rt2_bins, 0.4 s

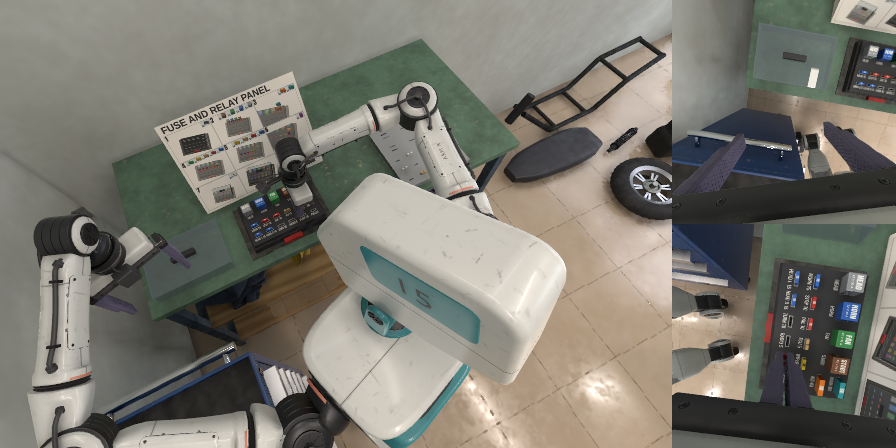R 472 -94 925, 2 9 -100, 95 -32 0, 4. L 468 283 1116, 0 0 -100, 0 -100 0, 128. Base. Camera 25 133 1822, 34 -27 -90, -71 -70 -5

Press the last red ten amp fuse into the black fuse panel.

0 144 168 122 128 128 128 255 128 128 128 128 128 128 0 128 128 128
